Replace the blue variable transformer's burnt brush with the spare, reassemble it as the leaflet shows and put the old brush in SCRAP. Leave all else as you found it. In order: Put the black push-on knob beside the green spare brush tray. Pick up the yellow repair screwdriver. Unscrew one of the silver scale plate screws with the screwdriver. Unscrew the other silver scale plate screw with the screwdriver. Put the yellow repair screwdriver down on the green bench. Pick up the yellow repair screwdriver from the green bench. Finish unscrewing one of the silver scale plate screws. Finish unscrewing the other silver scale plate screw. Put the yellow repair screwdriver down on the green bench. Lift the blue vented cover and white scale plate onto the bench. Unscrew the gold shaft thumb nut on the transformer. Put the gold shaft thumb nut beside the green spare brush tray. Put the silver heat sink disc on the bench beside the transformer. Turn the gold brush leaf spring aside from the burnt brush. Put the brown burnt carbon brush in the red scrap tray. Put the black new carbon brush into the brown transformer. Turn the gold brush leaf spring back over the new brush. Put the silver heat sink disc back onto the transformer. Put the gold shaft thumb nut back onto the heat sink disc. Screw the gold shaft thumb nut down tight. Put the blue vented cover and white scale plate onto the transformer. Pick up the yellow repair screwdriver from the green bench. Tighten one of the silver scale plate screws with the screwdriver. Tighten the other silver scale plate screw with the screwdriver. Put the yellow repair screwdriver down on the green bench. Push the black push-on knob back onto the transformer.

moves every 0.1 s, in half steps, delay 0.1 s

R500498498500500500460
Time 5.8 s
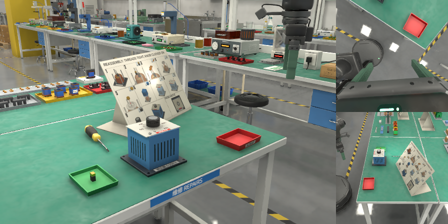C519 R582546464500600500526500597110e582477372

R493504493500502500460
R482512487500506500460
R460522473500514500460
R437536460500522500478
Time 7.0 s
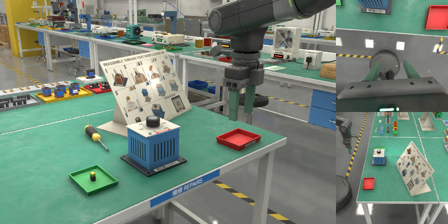C519 R545570440501600500568500573065e576475361

R454526469500516500500
R473516482500510502500
R487508490
R495504495500502502500
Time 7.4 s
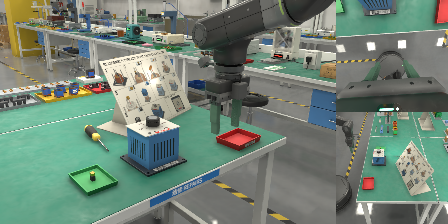C519 R536575435500600500576500565065e573475360

hold
R500498498
R500498498
hold
hold
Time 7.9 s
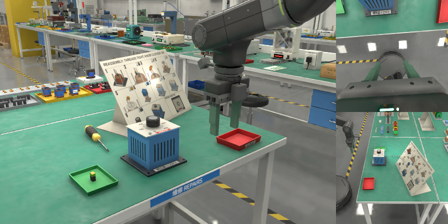C519 R536575434500600500576500565065e573475360

hold
hold
R501498496
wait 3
B501499500
B507496500
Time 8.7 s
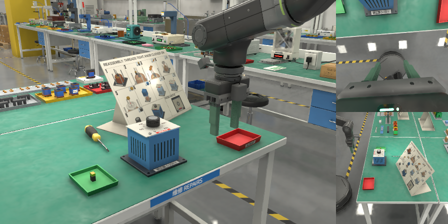C519 R536575434500600500576500565065e573475360

B517491500
B529485500
B540479500
B548475500
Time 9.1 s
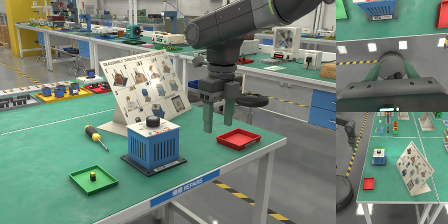C519 R531575439499600500576500565065e567475365

B553473500
B556471501
B556471501
B553473500
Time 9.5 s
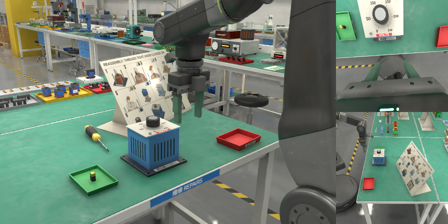C519 R512575456500600500576500565065e549475382

B547476500
B539479500
B529484500
B519490500
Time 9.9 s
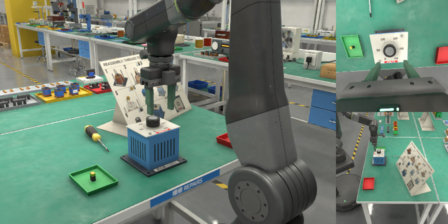C519 R494575472500600500576500565065e532475398

hold
hold
hold
hold
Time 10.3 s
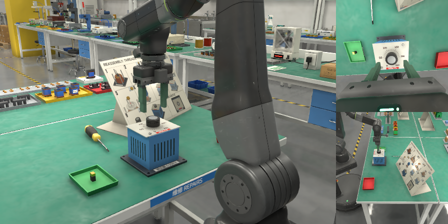C519 R490575475500600500576500565065e528475401

hold
hold
hold
R498508500
R496518499500502500500
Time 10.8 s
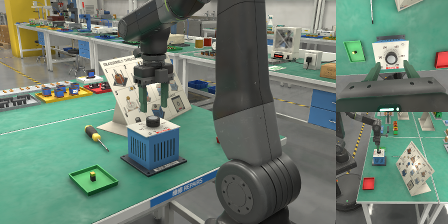C519 R491575475500600500576500565065e528475401

R496530499
R498536500500502500500
R498538500
R500532498
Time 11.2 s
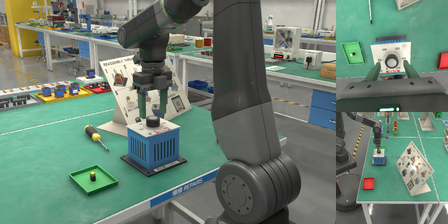C519 R490581476500600500577500564065e525476404

R500522498
R500514498
hold
R500502498
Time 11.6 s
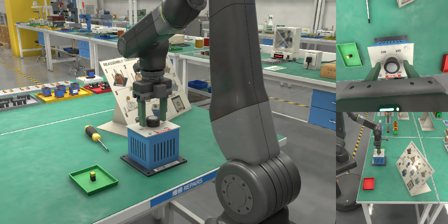C519 R490587476500600500577500564065e524477406

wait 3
R500498498500500500460
R500498498500500500460
R500498498502500500460
R500500498502500500460
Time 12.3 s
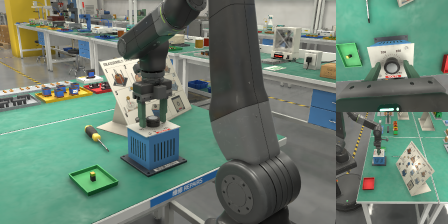C519 R490587476500600500577500564059e523477407

R500500498500500500460
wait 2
R502498498
R502494498
R502488498
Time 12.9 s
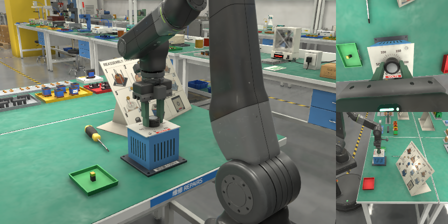C519 R490587476500600500577500564041e524477406

R502472498
R500456498
R494454497
R485456496
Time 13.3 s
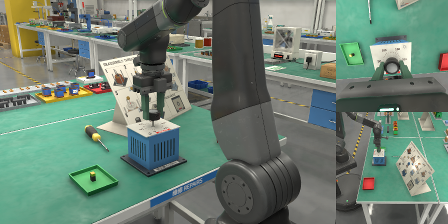C519 R490581476500600500577500564041e525476404

R462468494
R434488492
R409508488
R393522485500500500500
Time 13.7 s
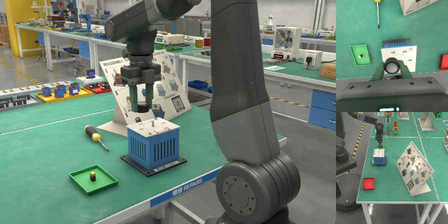C519 R479576474500600500577500564041e524476403

R393536487
R403554489
R419574489
R436592492
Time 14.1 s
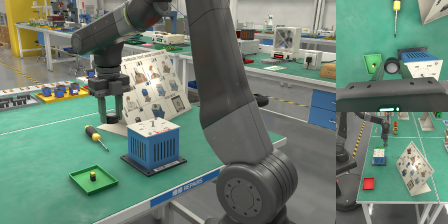C519 R457585472501600500577499564041e510481408

R450602494
R460606494
R473594494
R488572496
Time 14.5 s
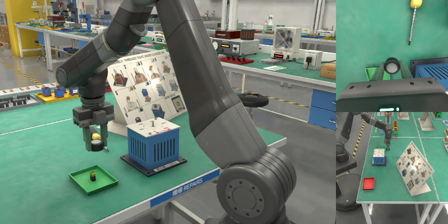C519 R446607470501600500577500564041e496489416

R500546498
R502526500
R502512500
hold
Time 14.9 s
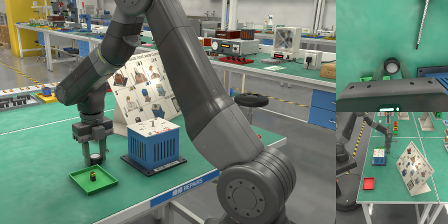C519 R446617470500600500577500564041e490494419

hold
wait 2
R500500498500500500539
hold
hold
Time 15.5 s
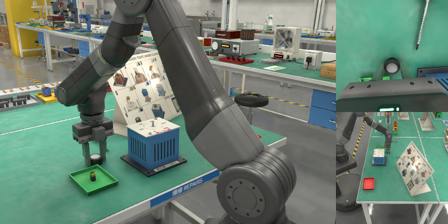C519 R446617470500600500577500564041e490494419

R502498498
hold
hold
hold
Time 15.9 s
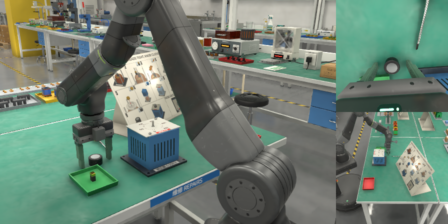C519 R446617470500600500577500564080e490494419

R500498498
R500490498
R500476498
R496464510
R489458531
R479464559
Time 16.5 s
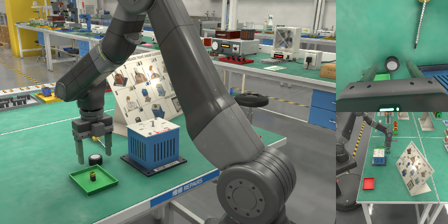C519 R445613471500600500577500564080e491493418

R470478590500502500500
R463486608
R460490613
R460488611502502500500
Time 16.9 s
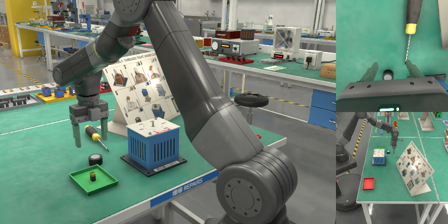C519 R439607489500600500578500563080e488500427

R461488609
R464490600
R471492584
R478492563
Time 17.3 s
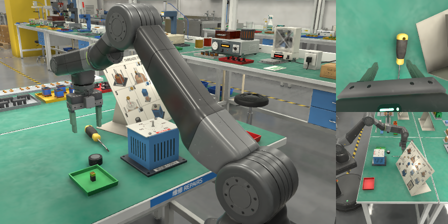C519 R430605512500600500578500562080e481515441

R486494538
R493496519
R499496508
R500498502500502500500
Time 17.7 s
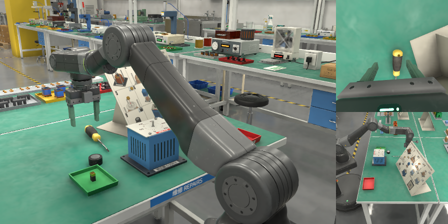C519 R426604522500600500578500562080e477525447

hold
hold
hold
hold
hold
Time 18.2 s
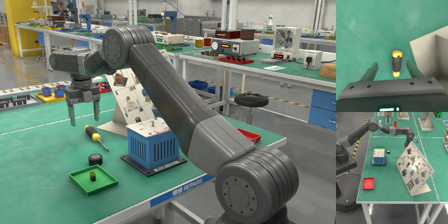C519 R426604523500600500579500562080e477526448

R503496496
hold
hold
hold
R500510498
